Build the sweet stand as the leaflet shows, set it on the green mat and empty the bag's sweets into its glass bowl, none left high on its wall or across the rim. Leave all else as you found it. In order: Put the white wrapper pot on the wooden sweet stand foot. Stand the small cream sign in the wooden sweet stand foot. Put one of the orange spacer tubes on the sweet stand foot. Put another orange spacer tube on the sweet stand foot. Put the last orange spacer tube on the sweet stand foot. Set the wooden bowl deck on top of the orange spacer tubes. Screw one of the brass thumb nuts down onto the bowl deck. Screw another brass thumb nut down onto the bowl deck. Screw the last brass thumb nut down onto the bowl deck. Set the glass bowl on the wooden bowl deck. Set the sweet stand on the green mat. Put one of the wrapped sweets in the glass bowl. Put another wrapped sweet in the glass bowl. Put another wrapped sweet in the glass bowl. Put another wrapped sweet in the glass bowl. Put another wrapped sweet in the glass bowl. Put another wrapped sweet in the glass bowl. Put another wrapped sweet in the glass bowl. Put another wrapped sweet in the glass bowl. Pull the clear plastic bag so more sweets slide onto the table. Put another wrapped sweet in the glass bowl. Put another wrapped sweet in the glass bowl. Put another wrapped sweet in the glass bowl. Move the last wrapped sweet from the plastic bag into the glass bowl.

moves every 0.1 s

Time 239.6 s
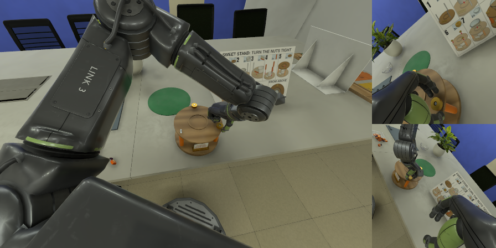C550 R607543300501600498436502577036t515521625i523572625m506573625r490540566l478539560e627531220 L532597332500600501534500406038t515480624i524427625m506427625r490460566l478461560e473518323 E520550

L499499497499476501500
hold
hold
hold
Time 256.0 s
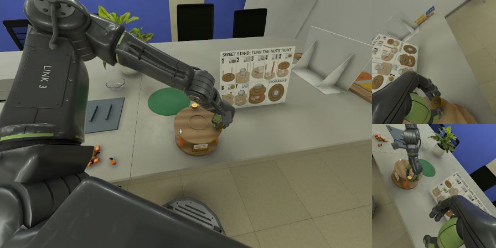C550 R607543300501600498436502577036t515521625i523572625m506573625r490540566l478539560e628532221 L531597331499600500408499460019t516471624i524437626m506437625r490460560l479460555e439521328 E520550

L498498501500530499500e487523507
L498498501499531499500r500499497l500499498e487540512
L498498501499531499500e491546513
L498498502499533500500
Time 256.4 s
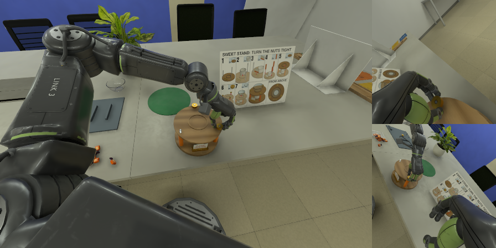C550 R607543300501600498436502577036t515521625i523572625m506573625r490540566l478539560e628532221 L531597331500600501400500505019t516471624i525437626m506437625r490459557l478459552e434535332 E520550

L498498501499537500500r500499499l500499499
L499499501499541500500
L499499501499546500500e530523506
L498498500499550500500r499498499
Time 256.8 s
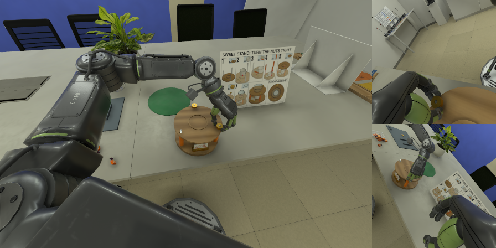C550 R607544300501600498436502577036t515521625i523572625m506573625r490540566l478539560e628532221 L531598331500600501421499561019t516471624i525437626m506437625r490458556l478458551e441548335 E520550

L499498500499551500500
L499499500499551500500e551508498
L499498500499551500500
L500499500500551500500e552498490
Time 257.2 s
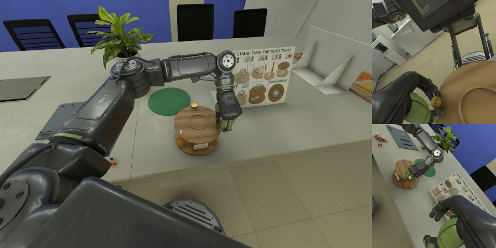C550 R607544300501600498436502577036t515521625i523572625m506573625r490540566l478539560e628532221 L531598331500600500475500597019t515471624i525437626m506437625r490457556l478458551e461552335 E520550

L500499500500551500500
L500499500500548500500e542488485
L500499500500529500500
L500498500500510500500
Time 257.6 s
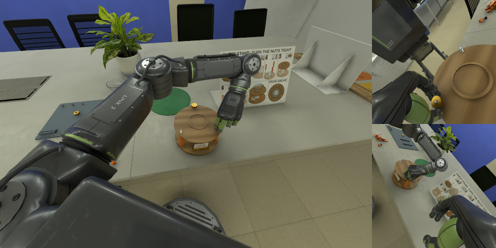C550 R607543300501600498436502577036t515521625i523572625m506573625r490540566l478539560e627532221 L531598332499600500545501589019t515471624i525437626m506437625r489457556l478458551e477548330 E520550

hold
L500499500501500500500
hold
Lt500491498i498509498m500504499
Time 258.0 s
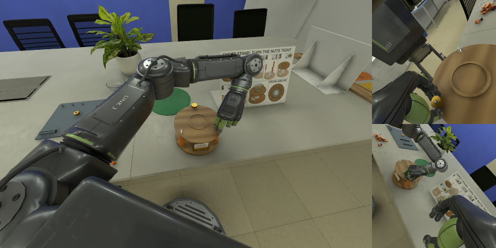C550 R607543300501600498436502577036t515521625i523572625m506573625r490540566l478539560e628532221 L532598332499600500547501588019t515471624i525437626m506437625r489457556l478458551e478548330 E520550

Lt500497499i499503499m500501499
L500499500500498499500t500501500i500499500m500499500
Lt500503500i500497500m500497500
L499499499500494500500t500505500i500496500m500495500
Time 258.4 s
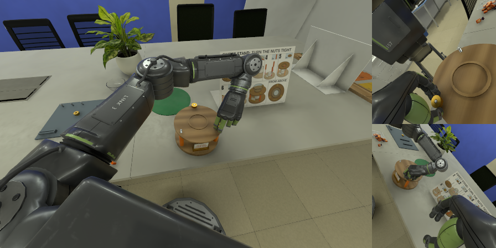C550 R607543300501600498436502577036t515521625i523572625m506573625r490540566l478539560e628532221 L532598332500600499546501589023t516472624i525434627m506435626r489457556l478458551e478548330 E520550

L499499499501477500500t500509500i500490498m500491499r500502504l501502503e484498506
L499499500501459500500t500505501i499491499m500493500r500501503l500501503
L498498501500450500500i499495499r500502507l500501504e457499512
L498498501500449500500i499500500r500501504
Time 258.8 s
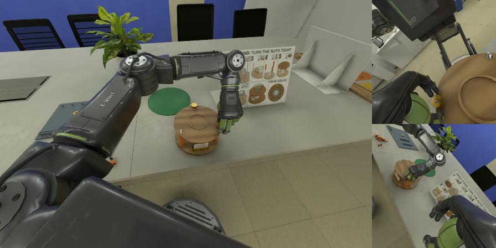C550 R607544300501600498436502577036t515521625i523572625m506573625r490540566l478539560e628532221 L532598332499600500488499599038t515479625i524425625m506427625r490459561l478459555e466548334 E520550

L498498500500448500500l501502504e450495507
L499498499500448500500r500500502
L499498499500448500500i500501500r500500502l501501503e455488500
L498499499500449500500r500500502e459480496
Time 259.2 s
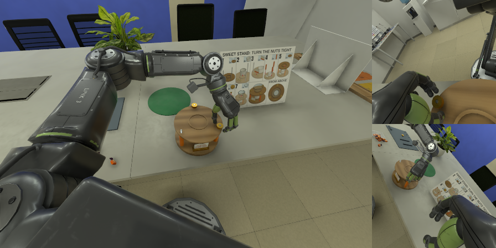C550 R607543300501600498436502577036t515521625i523572625m506573625r490540566l478539560e628532221 L532598332498600501423498564037t515479625i524427625m506427625r490459564l478461558e446545335 E520550

L498499499500452499500r500500502
L499499499500455499500e477466490
L499498498500461499500e492456487
L499498498500467499500
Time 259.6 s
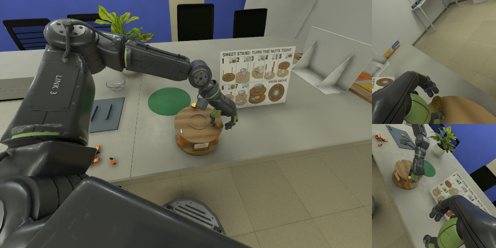C550 R608543300501600498436502577036t515521625i523572625m506573625r490540566l478539560e628532221 L532597332499600500400499507037t515479625i524427625m506427625r490459565l479461559e437530331 E520550

L499499499500471500500
L498500500500473500500e519455480
L498499499500473500500e523458479
L498499498500474501500e516477488
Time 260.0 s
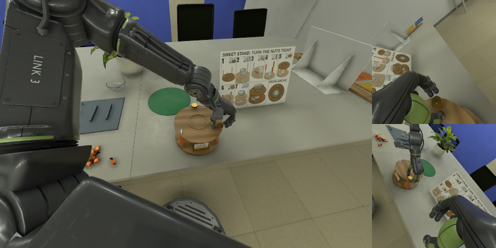C550 R608543300501600498436502577036t515521625i523572625m506573625r490540566l478539560e628532221 L532598332500600500404500472037t515479625i524427625m506427625r490459565l479461559e443512323 E520550

L499500499500474501500e507500500
L499500500500472500500e503514508
L500499500500464500500e509517511
L500498500500455500500
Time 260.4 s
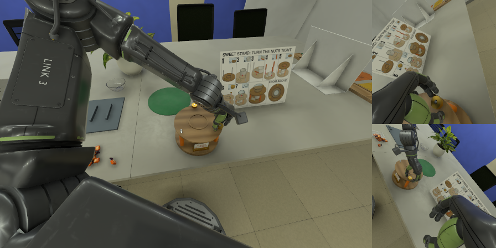C550 R607543300501600498436502577036t515521625i523572625m506573625r490540566l478539560e628532221 L532598332499600499425499434037t515479625i524427625m506427625r490459565l479461559e446515325 E520550

L500499499501450500500
L500499498501449501500e545502497
L500499499500449501500
L499500499500448501500
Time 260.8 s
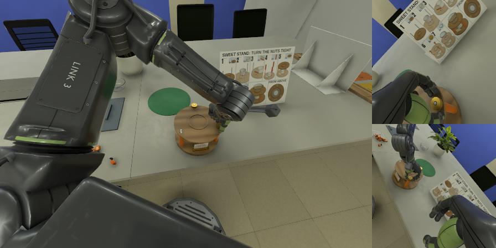C550 R607544300501600498436502577036t515521625i523572625m506573625r490540566l478539560e628532221 L532598332500600500499500400037t515479625i524427625m506427625r490459565l479461559e463516325 E520550

L499500499500448501500
L499500498500451501500
L499500498500468501500
hold
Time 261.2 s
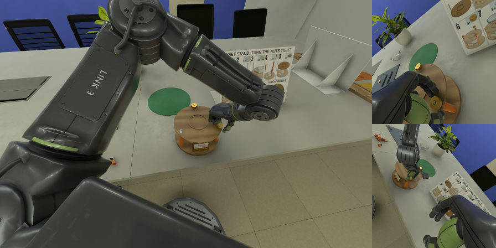C550 R607544300501600498436502577036t515521625i523572625m506573625r490540566l478539560e627532221 L532598332500600500553500415037t515479625i524427625m506427625r490459565l479461559e477519322 E520550

L498499499
hold
hold
hold
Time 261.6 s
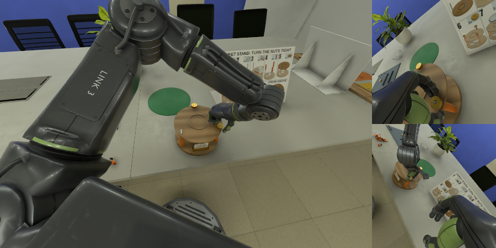C550 R607544300501600498436502577036t515521625i523572625m506573625r490540566l478539560e628532221 L532598332500600500553500415037t515479625i524427625m506427625r490459565l479461559e477520322 E520550

Lt500494500i500504500m500505500
L499499499500501500500
L498499499500502500500t500494500i500505500m500506500
L498499500500502500500t499494500i500505500m500506500
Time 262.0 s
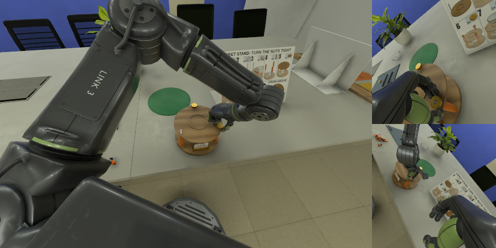C550 R607544300501600498436502577036t515521625i523572625m506573625r490540566l478539560e627532221 L532598332500600500552500414026t516473625i524432625m506432626r490459565l479461559e477519322 E520550

L499499500500502500500t499495500m500506500
L499499499500505500500t500500499i500505500m500506499
L498499499500523499500t500500499i500505500m500501499e485493502
L497499499499543499500i500505500
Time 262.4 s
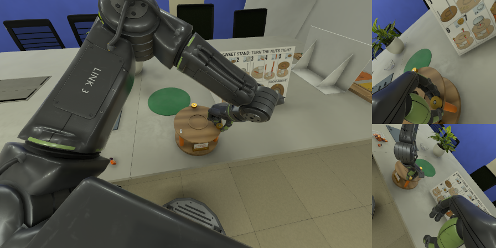C550 R607544300501600498436502577036t515521625i523572625m506573625r490540566l478539560e627532221 L531598332500600500530500405022t515473625i524436626m506436625r490459565l479461559e474518322 E520550

L497498499500552499500t500491498i499501499m500504499e458494509
L497499498500553499500t501481495i499506498m500508498r500500498l500500498
L497499498500554499500t502472491i498511496m499512496r500500497l501500497e450504510
L498498499499554499500t502472490i498514495m499513494
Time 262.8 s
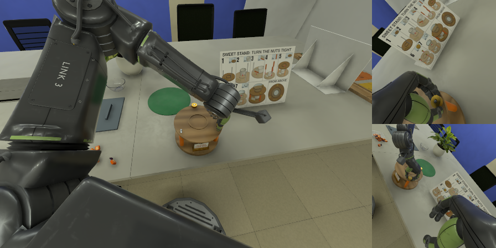C550 R607543300501600498436502577036t515521625i523572625m506573625r490540566l478539560e628532221 L531597331499600500453500412018t516469624i524435626m506436626r490459563l479461557e455517327 E520550

L498498499500549499500t501474490m499514494r500500497l501499497
L497499499500544499500i497515495r500500497e467505501
L498498499499539499500l500500498
L498498499499535499500t501476491r500499497l500500498e484501499
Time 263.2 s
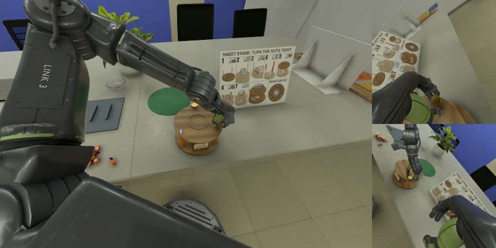C550 R608543300501600498436502577036t515521625i523572625m506573625r490540566l478539560e628532221 L531598331499600500410499457018t516468624i523435625m505436625r490459560l479460554e440520328 E520550

L498498500499531499500
L498498500500527499500r500499497l500499498e492512504
L499498501500524499500
L499498501499522499500
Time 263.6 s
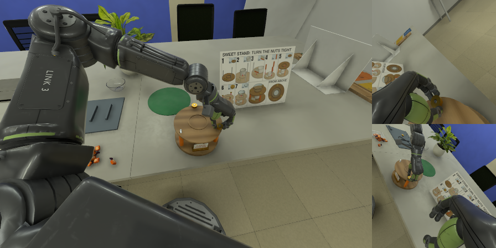C550 R607543300501600498436502577036t515521625i523572625m506573625r490540566l478539560e628532221 L531598331499600501400499491018t516469624i523435625m505436625r490458557l478459552e436525329 E520550

L499498501499522499500r500499498l500499499
L499497500500522500500
L499497500500521500500e504520506
L499498500500521499500
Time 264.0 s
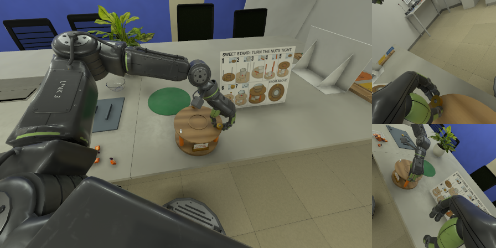C550 R608543300501600498436502577036t515521625i523572625m506573625r490540566l478539560e628532221 L531598331499600500404499526018t516469624i523435626m505436625r490458556l478458551e435536332 E520550

L499498500500522499500t500475490r500499500
L499497500500522500500
L499497500499521500500t498483494i499512496m501510496l500500499e515511504
L500498499499521500500t498481494i499513496m501511496
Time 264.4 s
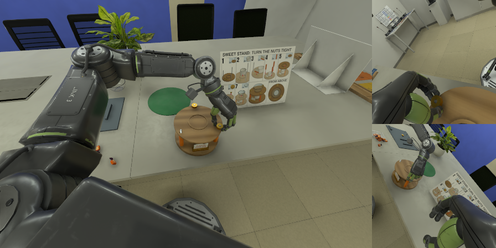C550 R607543300501600498436502577036t515521625i523572625m506573625r490540566l478539560e628532221 L531598331499600500417500555018t516469624i524435626m506436626r490457556l478458551e439543334 E520550

L499498499500522499500t498478492i498514495m500512495
L499498499500522499500t499475490i498515495m499514494
L499498500500521500500
L499497500500518500500m500513494e517500500
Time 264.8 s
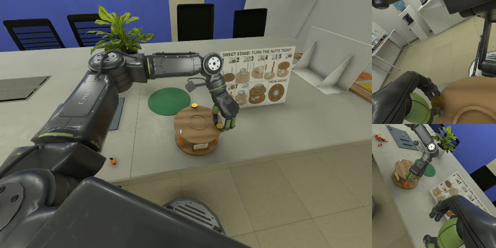C550 R607544300501600498436502577036t515521625i523572625m506573625r490540566l478539560e628532221 L531598331500600500438500578018t516469624i525435625m506437626r490457556l478458550e446547335 E520550

L499499499500495500500i497515495
hold
hold
hold
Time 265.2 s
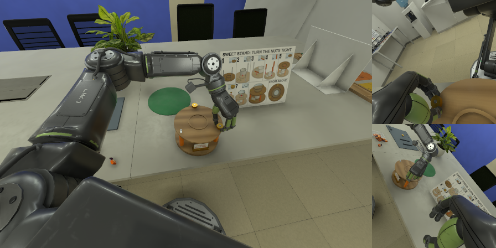C550 R607543300501600498436502577036t515521625i523572625m506573625r490540566l478539560e628532221 L531598331500600500432500573018t514469624i524436625m506436625r490457556l478458550e445546335 E520550

hold
L499498500500509499500
L499498500500517499500
L499498500500521499500
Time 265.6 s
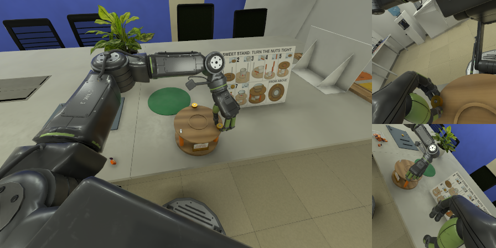C550 R608543300501600498436502577036t515521625i523572625m506573625r490540566l478539560e628532221 L531598331500600500441500581018t516469624i524436625m506436625r490457556l478458550e448547336 E520550

L499498500500520500500
L498499499500493500500
hold
hold
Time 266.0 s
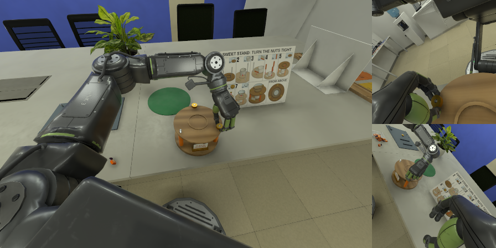C550 R607543300501600498436502577036t515521625i523572625m506573625r490540566l478539560e628532221 L531598331501600500443501582017t512468624i524435626m506437625r490457556l478458550e448548336 E520550

Lt504477492i497516494
hold
L499498500500504500500t505476492e507496500
L499498501500512500500
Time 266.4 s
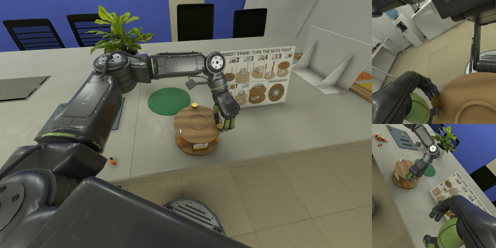C550 R607543300501600498436502577036t515521625i523572625m506573625r490540566l478539560e628532221 L531598331500600500446500584017t513468624i524435625m506437625r490457556l478458550e449548336 E520550

L499498501500518500500
L499498500500521500500
L498498500501521500500
L498498500500521500500i498519494m500511496
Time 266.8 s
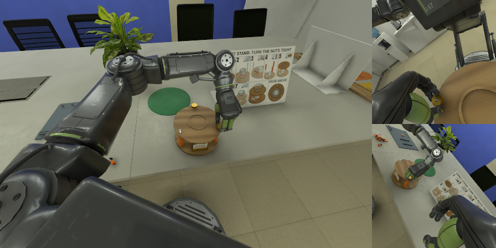C550 R607543300501600498436502577036t515521625i523572625m506573625r490540566l478539560e627532221 L531598332500600500473500596017t518468624i523433626m506439625r490457556l478458550e457549335 E520550

L498498500500519500500e522498497
L498499501500514500500t497477491i498520493m500509496
L498498501500509500500
L498499500500500500500t494478491
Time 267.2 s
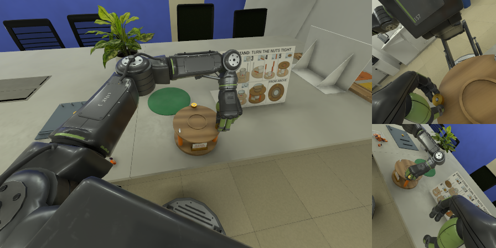C550 R607543300501600498436502577036t515521625i523572625m506573625r490540566l478539560e627532221 L531598332500600499490501600017t520468624i524432626m506440625r490457556l478458550e463549334 E520550

hold
L499498499
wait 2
Lt497478492i498519494m500507497
Lt497489497i499509498m500503499
Lt500501500i500499500m500499500
